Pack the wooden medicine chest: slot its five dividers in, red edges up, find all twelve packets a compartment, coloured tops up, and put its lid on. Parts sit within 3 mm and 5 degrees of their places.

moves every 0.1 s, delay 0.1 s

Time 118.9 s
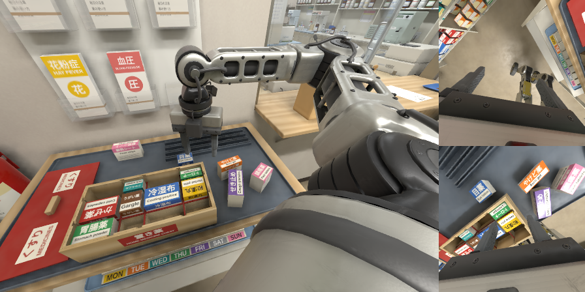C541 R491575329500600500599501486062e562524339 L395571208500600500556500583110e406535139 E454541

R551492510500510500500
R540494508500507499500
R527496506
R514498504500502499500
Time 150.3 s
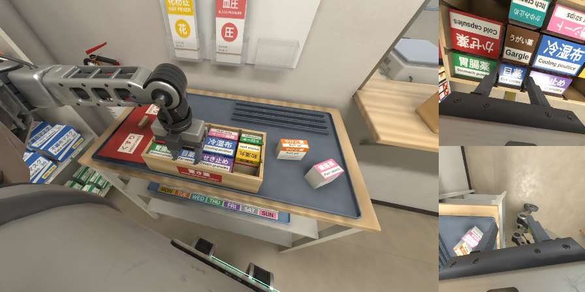C552 R606567253500600500504500400062e623528184 L478594313500600501597500477062e405540312 E523552

L500498500
L502490500
L509483500500500500503
L525483498500498500500
L540488497500495500503e544502526
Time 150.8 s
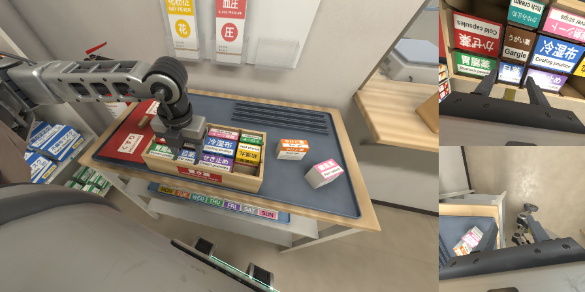C552 R606567253501600500504500400062e623528184 L479590313500600501597500477065e407539314 E523552

L553494496500492500500e558503528
L559498495500490500504e566505524
L562500494500489500500e566504518
L562500494500488500504
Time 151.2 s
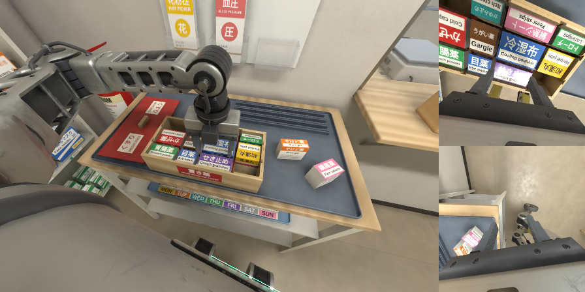C552 R605567253501600500504500400062e623527184 L500587311500600501599500488072e430540325 E523552

L562500494500487499500
L562500495500486499504
L562500495500486499500
L562500495500486499500
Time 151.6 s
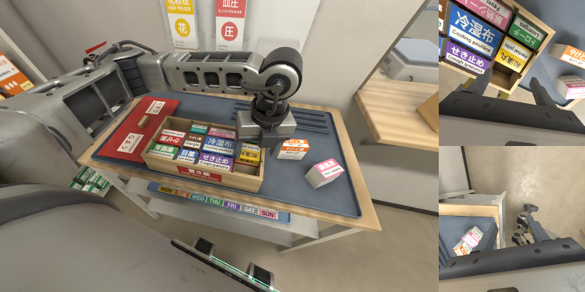C552 R605567253501600500504500400062e623527184 L527587309499600500600501507080e458541327 E523552

L562500495500487499500
L562500495500488499500
L562500496501490499500
L558501496501491499500
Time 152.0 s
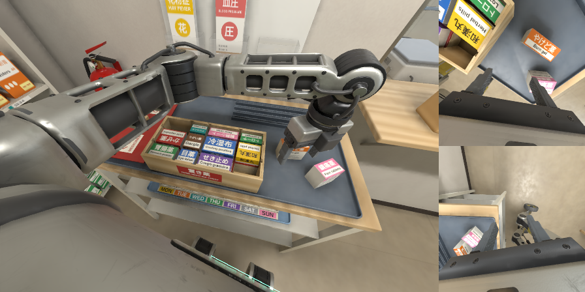C552 R605567253501600500504500400062e623527184 L554586306499600499596501527080e484539320 E523552

L547504497500494499500
L533507498500496499500
L517508500
L505508501
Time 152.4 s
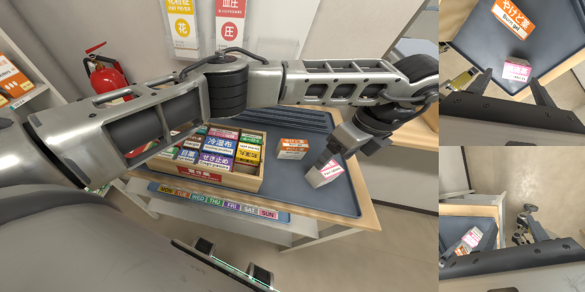C552 R605567253501600500504500400062e623527184 L574588304499600500593501536080e503537307 E523552

L500506502
L500504502
hold
hold
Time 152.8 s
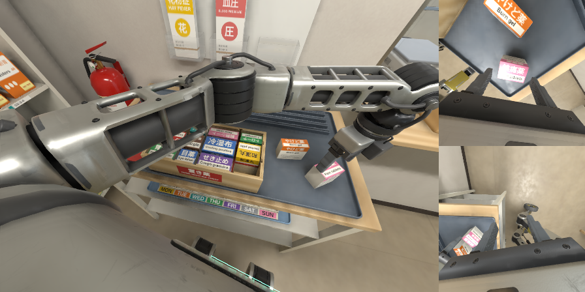C552 R605567253500600500504500400062e623527184 L576591305500600500593500537080e504538306 E523552

L500501500
L501505500
L502511501501500499500
L501515501
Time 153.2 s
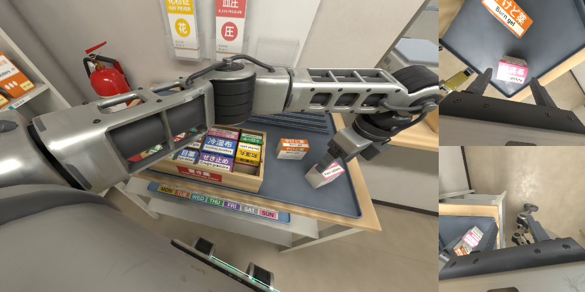C552 R606567253500600500504500400062e623527184 L576592305500600500593500537080e504538306 E523552

L500515500500500500494
L500510500
L500505500500500500493
hold
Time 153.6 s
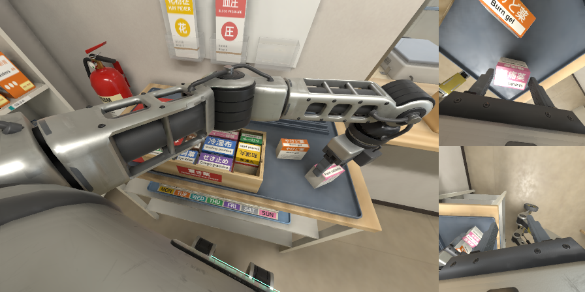C552 R605567253500600500504500400062e623527184 L576597305500600500593499537068e504541305 E523552

L500500500500500500496
hold
L500500500500500500496
hold
L500498500
L500490500
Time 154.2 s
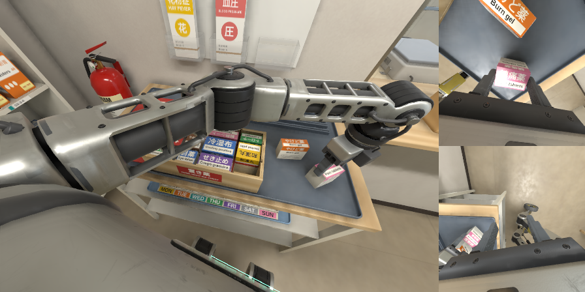C552 R606567253500600500504500400062e623527184 L576598305500600501593499537065e504541305 E523552

L500479500
L498464500
L493452500500501500500
L479452500500505500500e483482518
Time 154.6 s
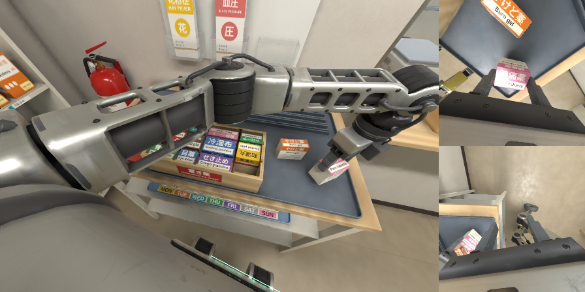C552 R605567253500600500504500400062e623527184 L576589305501600501593499537065e503536306 E523552

L465460499500511500500e471485526
L451475500499516501500e458486532
L441489499499519501500
Re501501500 L437498499499521501500e444494529
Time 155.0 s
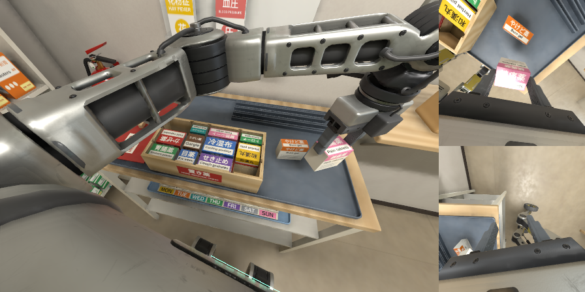C552 R606567253500600500504500400062e623528184 L562572305501600501597499523065e491529317 E523552

L436501499500522501500e443493523
L436501499500522501500e444497517
L438502498499519502500
L450504498499514502500
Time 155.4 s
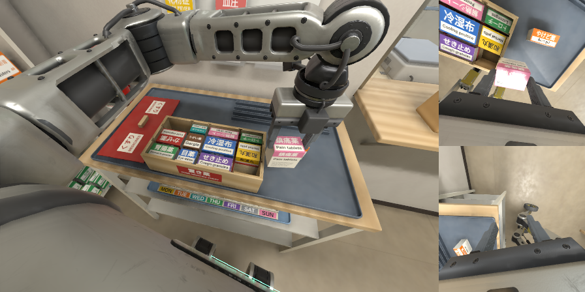C552 R605567253500600500504500400062e623527184 L535571305501600501600499491065e467527327 E523552

L464507499499509501500
L480509500
L493509500
L499507500
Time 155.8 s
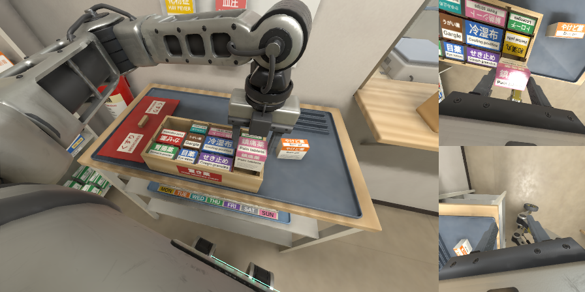C552 R606566253500600500504500400062e623527184 L519573304501600500597499477065e451529329 E523552

L500504500
hold
hold
hold
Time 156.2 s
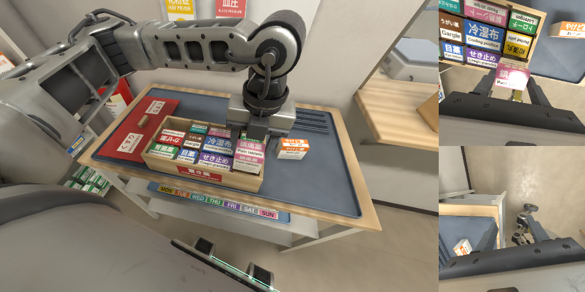C552 R606566253500600500504500400062e623527184 L518575304500600500597500477065e451530329 E523552

L501506499
L501513499
L501518499
L501521498
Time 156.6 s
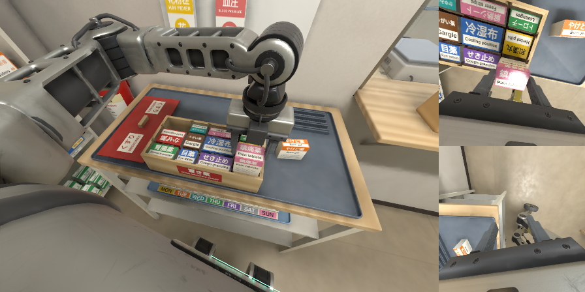C552 R605566253500600500504500400062e623527184 L519579304500600500597500477065e451532329 E523552

L501525498
L500526499
L500520500
L500513501500500500500
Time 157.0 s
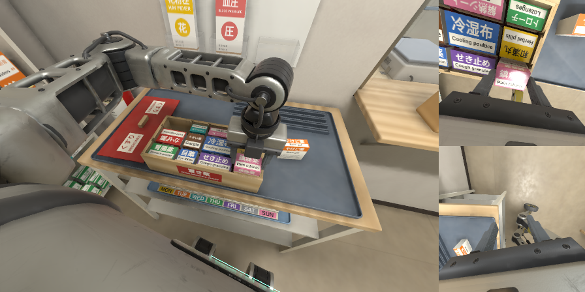C552 R605566253500600500504500400062e623527184 L519589303500600500597500477065e451537328 E523552

L500506501
hold
hold
L499501500500500500511
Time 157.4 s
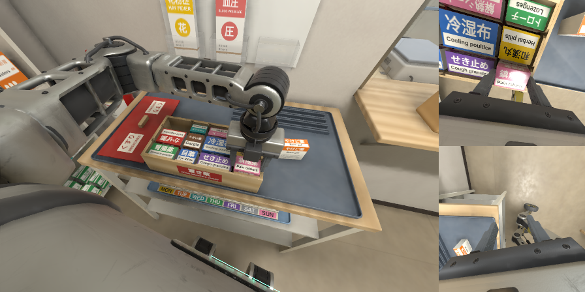C552 R606566253500600500504500400062e623527184 L519591304501600500597500477065e451539328 E523552

hold
L500501500
hold
L502496501500499501500
L504488502500498501500
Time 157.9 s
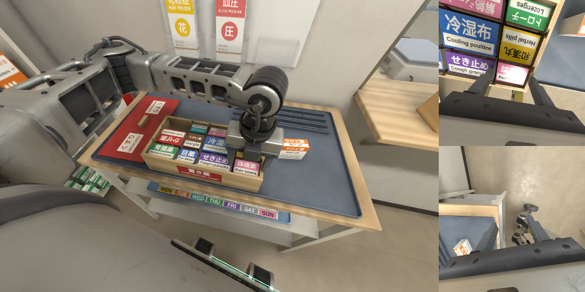C552 R606566253500600500504500400062e623527184 L519591304501600500597499477076e450539328 E523552

L512485507501490500492
L523490513501478500500
L529495517500470500488
L528498516500467500500
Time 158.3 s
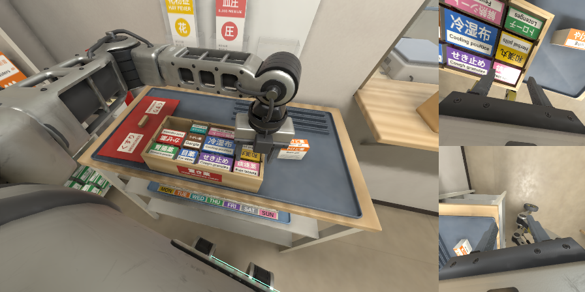C552 R606566253501600500504500400062e623527184 L524587307500600501600500494068e455536328 E523552

L525500514500466500495
L524500514500466500500
L523500514500465499495
L522500513501465499500
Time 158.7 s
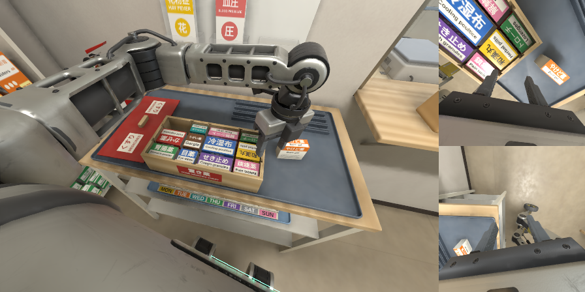C552 R606566253501600500504500400062e623527184 L536586313499600500590501543057e465536327 E523552

L522500512501466500495
L523500513500466500500
L524500514500466499500
L526500515500466499500
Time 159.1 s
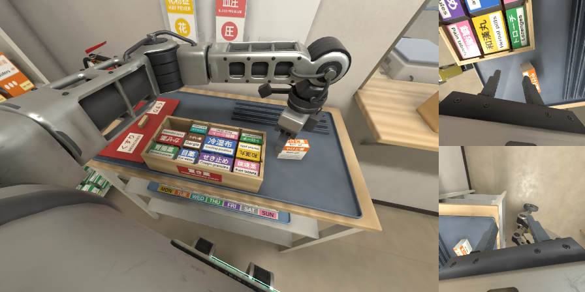C552 R605566253501600500504500400062e623527184 L545586319499600500557500582047e474536324 E523552

L527501515500468500500
L526504515501473500500
L519507512501483500500
L509508506501493500500
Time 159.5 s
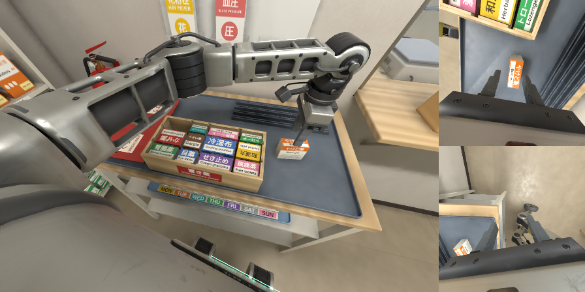C552 R605566253501600500504500400062e623527184 L557587326499600500513500599047e485536320 E523552

L502508501
L500505500500500499500
L500502500
L500501500
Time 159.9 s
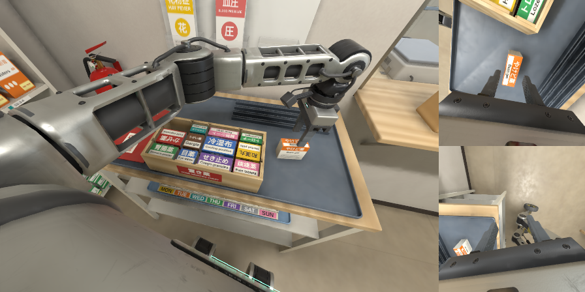C552 R605566253500600500504500400062e623527184 L559590327499600500507500600047e488537318 E523552

hold
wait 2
L500505499
L500511499
L500515499
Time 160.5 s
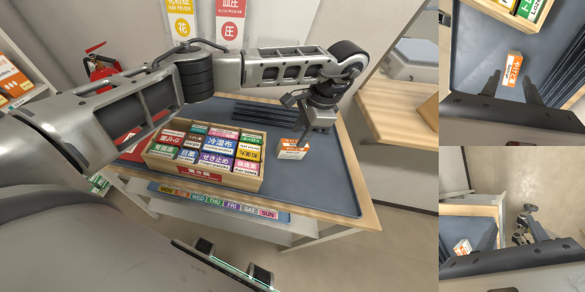C552 R606566253500600500504500400062e623527184 L559591327500600500507500600047e487537318 E523552

L500515500500500500493
L500511500
L500505500
L500501500500500500493
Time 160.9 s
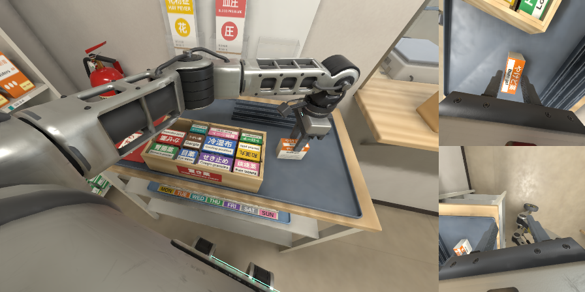C552 R606566253500600500504500400062e623527184 L559597327500600500507500600040e487540318 E523552

hold
L500500500500500500496
L500498500
L500489500
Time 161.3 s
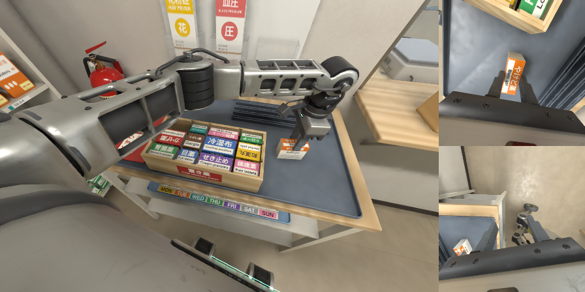C552 R606566253500600500504500400062e623527184 L559597327500600500507500600032e487540318 E523552

L499476500
L496460501500500500496
L491450502
L475452505500501500500
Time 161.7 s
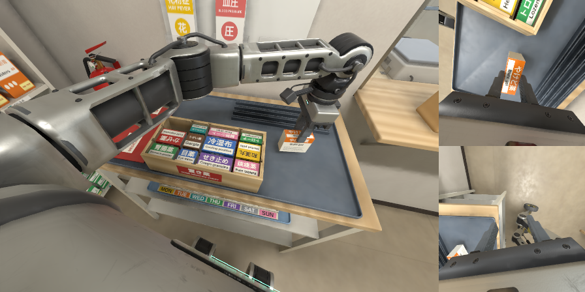C552 R605567253500600500504500400062e623527184 L558584327500600500507500600031e486536319 E523552

L458463508500502500500
L444479511500503500500
L437493512499503501500
L434500512499503501500
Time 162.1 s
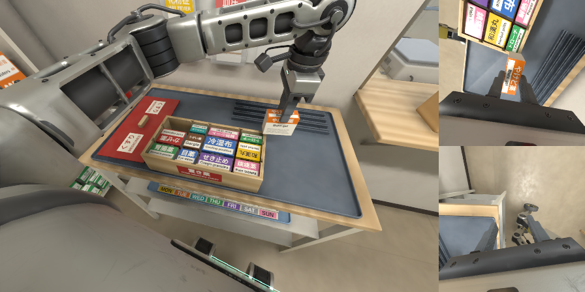C552 R606566253500600500504500400062e623527184 L539571331501600501510499599031e471529326 E523552

L433501512499504501500
L433501512499504501500
L434502512500504501500
L434502512500504500500
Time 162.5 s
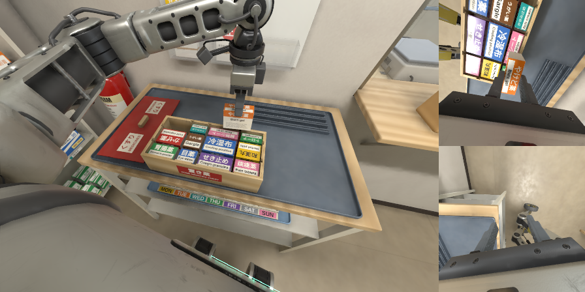C552 R606566253500600500504500400062e623527184 L507571337500600501516499599031e437531327 E523552

L434501512499504500500
L434500513499504501500
L436500512500503501500
L444503510500502501500
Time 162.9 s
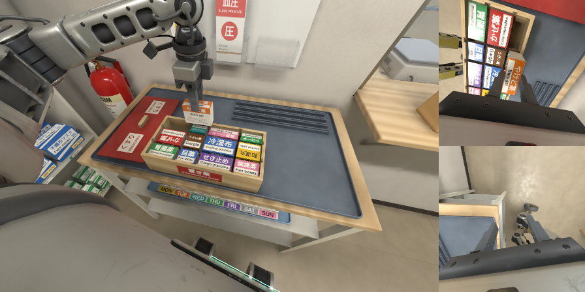C552 R606566253500600500504500400062e623527184 L482571341500600500521500598031e417531321 E523552

L457505508
L476507505500501500500
L491509502
L498507500
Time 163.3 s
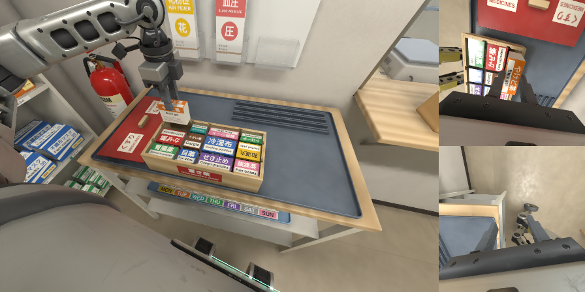C552 R606566253500600500504500400062e623527184 L466574344500600500523500597031e403532311 E523552

L500504500
hold
hold
L501500500
hold
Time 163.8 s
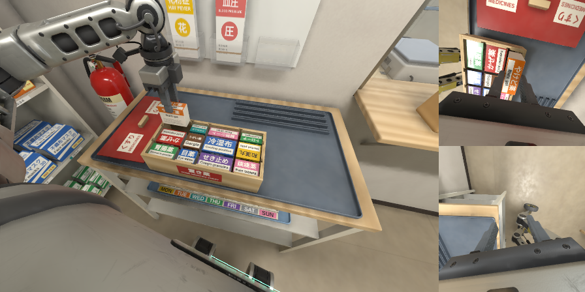C552 R606566253500600500504500400062e623527184 L466575344500600500523500597031e403532311 E523552

L500501500
L500506500
L501511501
L500517501
